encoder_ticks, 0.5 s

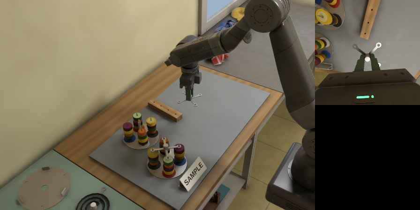R joints -3 40 81 0 59 -13, 585 -41 145, 0 0 -100, 28 -96 0, 18. Torso joints 449. Base. Camera -3 862 983, 50 -59 -63, -79 -60 -6
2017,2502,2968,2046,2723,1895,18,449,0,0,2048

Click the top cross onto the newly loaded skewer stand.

1904,2579,2815,2049,2798,2054,0,449,0,0,2048
